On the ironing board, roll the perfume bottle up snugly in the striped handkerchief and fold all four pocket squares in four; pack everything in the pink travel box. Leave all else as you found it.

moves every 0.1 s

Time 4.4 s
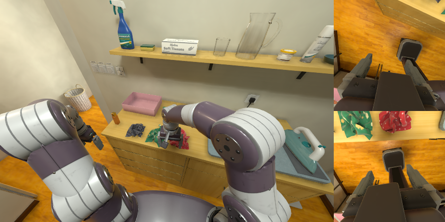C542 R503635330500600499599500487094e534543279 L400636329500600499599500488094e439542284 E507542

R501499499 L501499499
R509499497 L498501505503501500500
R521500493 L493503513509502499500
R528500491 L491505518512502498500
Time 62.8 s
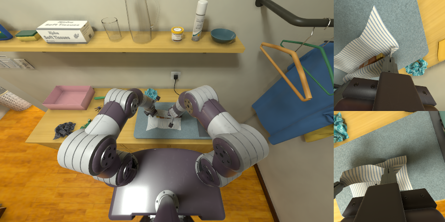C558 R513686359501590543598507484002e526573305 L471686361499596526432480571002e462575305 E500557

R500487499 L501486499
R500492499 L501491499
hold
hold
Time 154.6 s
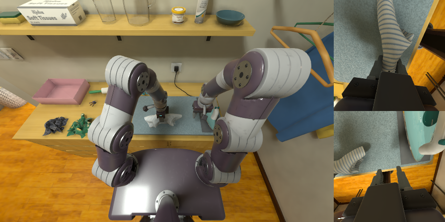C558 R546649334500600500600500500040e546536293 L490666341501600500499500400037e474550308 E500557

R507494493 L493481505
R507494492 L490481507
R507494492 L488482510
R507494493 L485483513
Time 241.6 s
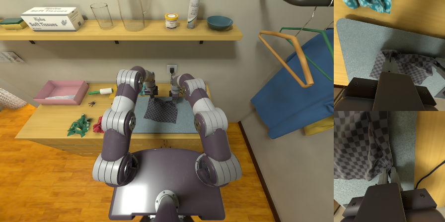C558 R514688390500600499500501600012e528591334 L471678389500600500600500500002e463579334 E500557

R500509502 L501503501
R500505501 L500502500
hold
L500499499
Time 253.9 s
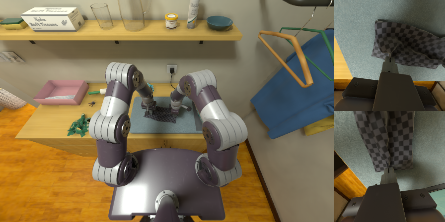C558 R513684354501600500519499598002e526568318 L469682358500600500598500481002e463564323 E500557

R499509490 L498515487
R499508493 L499514489
R499507494 L499513492
R500504497 L500508495
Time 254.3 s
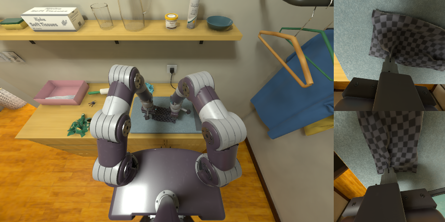C558 R513688352501600500519499598002e525570318 L468688355500600500598500481002e463567325 E500557

L500502498
hold
R500499499
L500501499
R499500499500500501500 L500504500
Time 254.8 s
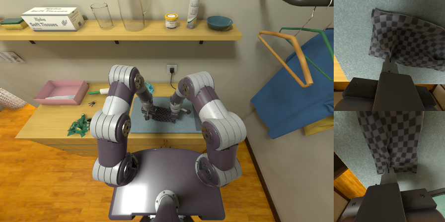C558 R513688352501600501519499598002e525570319 L468688355500600500598500481002e463567325 E500557

R499501499499500501528 L499506500500500500528
R499501498 L497506500
R499501496 L494506500
R498500492 L492501501
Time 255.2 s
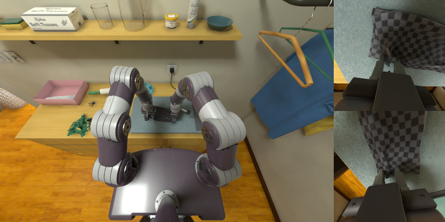C558 R513688351500600499519501598031e525570319 L467690355500600500598500481030e462569326 E500557

R498500489501500500530 L491499500501500500532
R499500488 L490498500
R499500489 L490499501
R498500490 L491499501
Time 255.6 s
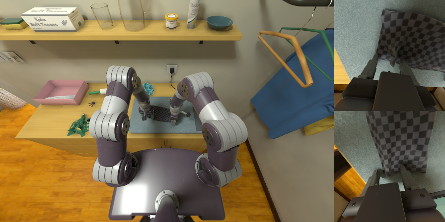C558 R512689347500600500519500598060e524569317 L463690356500600501598500481062e459569327 E500557

R498500490 L493499501
R498499488 L495499500
R498499484 L497498499
R498499482 L499497499
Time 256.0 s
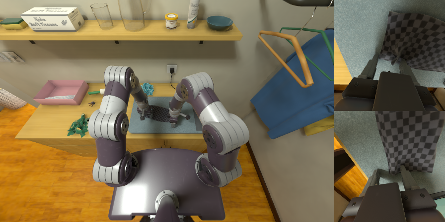C558 R511689342500600501519499598060e523568315 L461690356500600500598500481062e458569326 E500557

R498499481 L500496499
R498499485 L500496499
R499499488 L500495499
R500495493499502501500 L499491499
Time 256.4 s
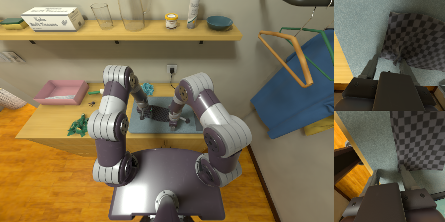C558 R510689336500600501519499598061e522566312 L461688356500600500598500481062e458568326 E500557

R502489496499505501500 L499487499
R504479497500507500500 L498481498
R506471497500507500500 L497475498
R507465498500507500500 L496469498
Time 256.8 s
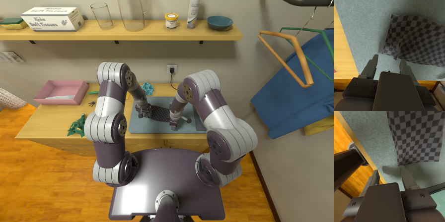C558 R512681334499600500528500596060e525560308 L459681356500600501598500481062e456562322 E500557

R508464499500507500500 L496469497
R506476499 L498480498
hold
R500499500499500499500
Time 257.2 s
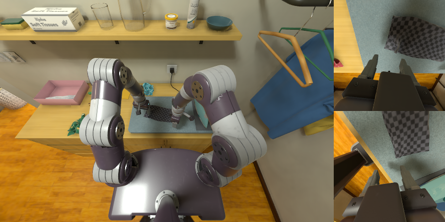C558 R514671335499600500534500594060e528553303 L458672356500600501598500481062e455556318 E500557

hold
R500499499 L500499499
hold
hold
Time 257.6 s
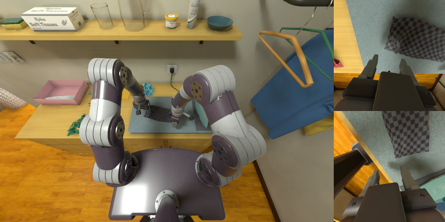C558 R514671334500600500534500594060e528553303 L458673355500600500598500481062e456556317 E500557

hold
L500499499
hold
hold
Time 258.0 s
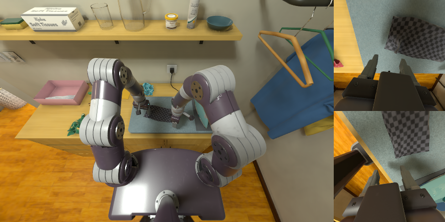C558 R514671334500600500534500594060e528553303 L458672355500600500598500481062e455556317 E500557

hold
R509492497500506500490 L515501503500501500482
R517486495501513500500 L529504507
R521484494501515500500 L534506508500502500500
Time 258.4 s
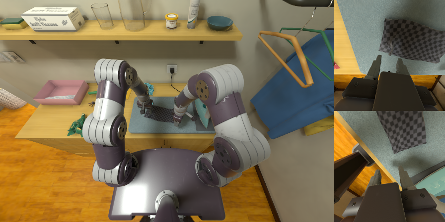C558 R518667333500600500545500589050e531551300 L466674358500600500598500480044e459558319 E500557

R520484494500515500500 L532506507
R518485495500515500500 L529507506500501500500
R516486496500515500500 L525509505500501499500
R515486496500515500500 L521510504500502499500
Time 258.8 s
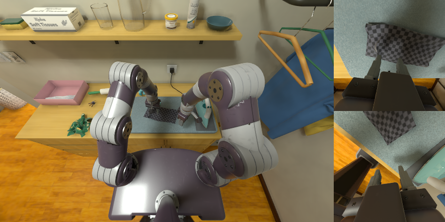C558 R525661332499600501563500577050e536546295 L477677360500600500598500478044e466562321 E500557

R514487496500515500496 L518510503
R513488495499515499500 L516510502
R512489496499515499500 L514511501
R511489497500515500500 L512513501
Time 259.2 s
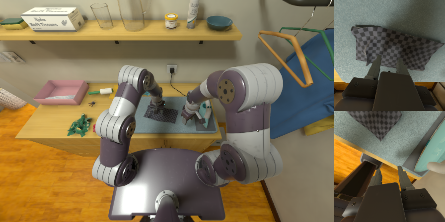C558 R531656331499600500579500561047e539543291 L484682362500600500597500477044e471567324 E500557

R510489497500515500500 L510514501
R509490497500515499500 L508516500
R507492497500514499500 L506515500
R504495498500509500500 L503509500
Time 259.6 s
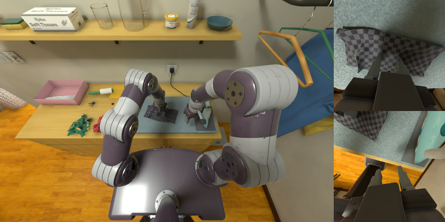C558 R534653330500600501590500543047e541541287 L487689362500600500597500477044e474573326 E500557

hold
hold
R499499499
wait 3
R499499499 L499499500
hold
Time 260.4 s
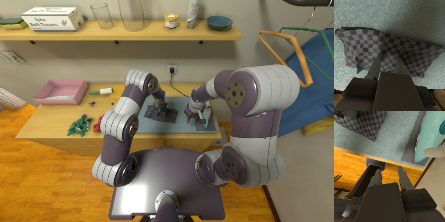C558 R534652330500600500590500543047e542541287 L487689362500600500597500477044e474573327 E500557

hold
hold
L500500499
L500502499
L500503499
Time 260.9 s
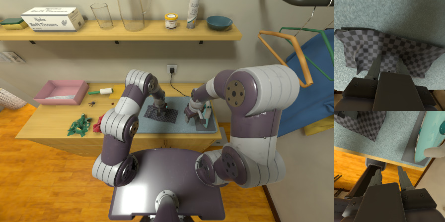C558 R534652330500600500590500543047e542541287 L487690362500600500597500477044e474574327 E500557

L499503499
L499502499
L500502499
L500503498500500500490
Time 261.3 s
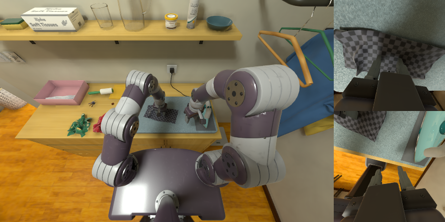C558 R534652330500600500590500543047e542541287 L487691363500600500597500477044e474575327 E500557

hold
hold
hold
hold
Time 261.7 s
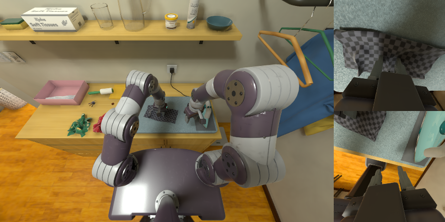C558 R534652330500600500590500543047e542541287 L487691363500600500597500477035e474575327 E500557

hold
L499502499500500500490
L499503499500500500490
hold
L499502498
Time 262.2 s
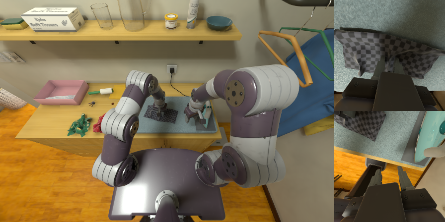C558 R534652330500600500590500543047e542541287 L487691363500600500597500477025e474575328 E500557

L499502498500500500492
hold
L500503498
hold
L499502499500500500491
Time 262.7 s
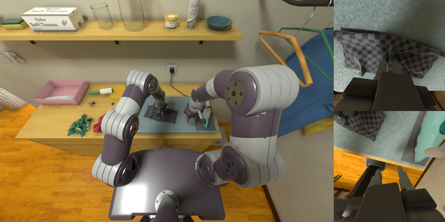C558 R534652330500600500590500543047e542541287 L487691363500600500597500477018e474575327 E500557

hold
hold
L499503498
L499503498500500500495
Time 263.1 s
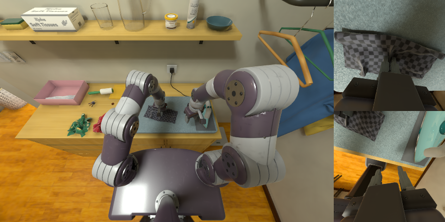C558 R534652330500600500590500543047e542541287 L487691363500600500597500477002e474575327 E500557

hold
hold
L500502498
hold
hold
L499503498
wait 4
L500502498
hold
L499503499
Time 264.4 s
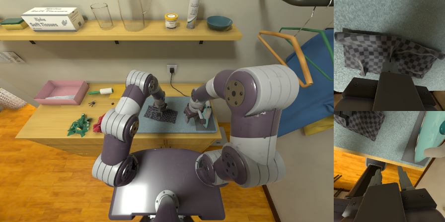C558 R534652330500600500590500543047e542541287 L487691363500600500597500477002e474575327 E500557

hold
hold
hold
L500502498
hold
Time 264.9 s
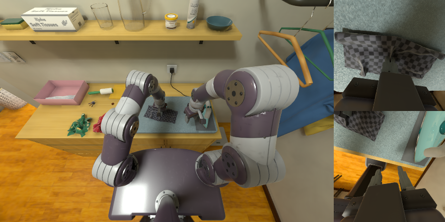C558 R534652330500600500590500543047e542541287 L487691363500600500597500477002e474575327 E500557

hold
L500503498
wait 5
L499502498
hold
hold
L500503499
hold
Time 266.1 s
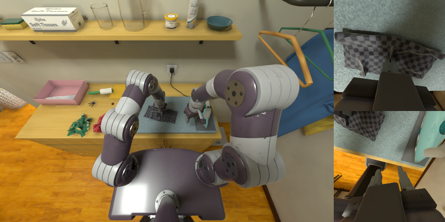C558 R534652330500600500590500543047e542541287 L487691363500600500597500477002e474575327 E500557

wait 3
L499502498
hold
hold
L500503498
hold
hold
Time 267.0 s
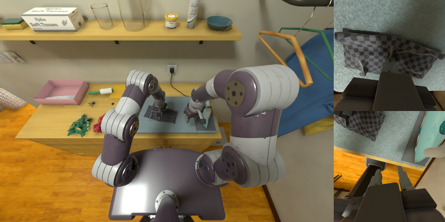C558 R534652330500600500590500543047e542541287 L487691363500600500597500477002e474575327 E500557

hold
hold
hold
L499502498
hold
hold
L500503498
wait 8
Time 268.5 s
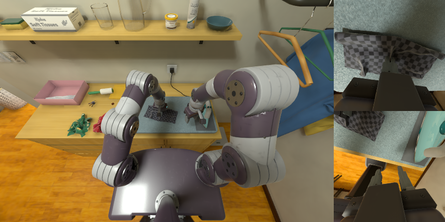C558 R534652330500600500590500543047e542541287 L487691363500600500597500477002e474575327 E500557

L499502498500500500508
hold
L500501499
L500502499
L499502498500500500509
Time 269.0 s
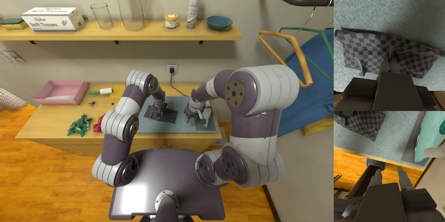C558 R534652330500600500590500543047e542541287 L487691363500600500597500477010e474575327 E500557

L499501498
hold
hold
L500501498500500500510
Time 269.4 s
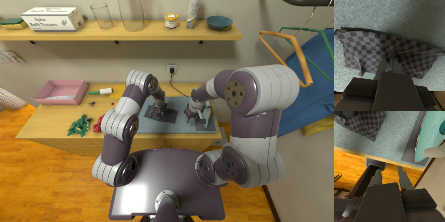C558 R534652330500600500590500543047e542541287 L487691363500600500597500477018e474574327 E500557

hold
hold
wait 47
L499501499500500500509
hold
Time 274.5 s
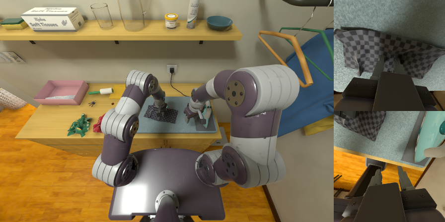C558 R534652330500600500590500543047e542541287 L487691363500600500597500477037e474574327 E500557

hold
hold
L500502498500500500509
hold
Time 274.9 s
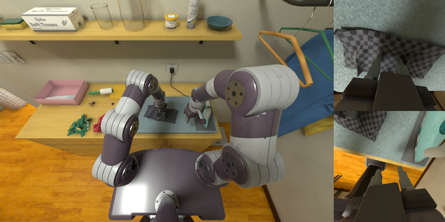C558 R534652330500600500590500543047e542541287 L487691363500600500597500477045e474575327 E500557

L500501498
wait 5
L500495499
L500491498
L500487499
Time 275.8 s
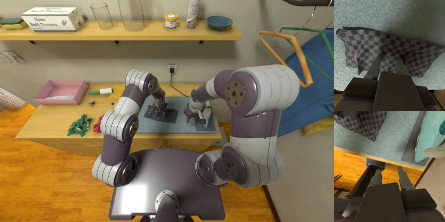C558 R534652330500600500590500543047e542541286 L487689362500600500597500477046e474573326 E500557

L499485499
L497484499
L495483500499500499500
L490482502
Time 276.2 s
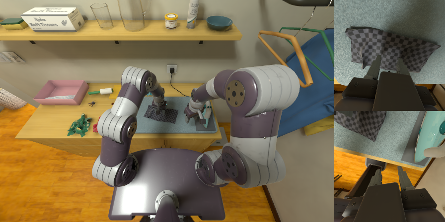C558 R534652330500600500590500543047e542541287 L486683362500600500597500477046e472568324 E500557

L486481504500500500500
L483480504
L482480504
L488488502
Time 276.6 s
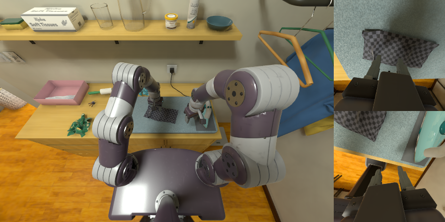C558 R534652330500600500590500543047e542541287 L480674365501600500597499477046e467563322 E500557

L495496500
hold
R500500499
L500499499
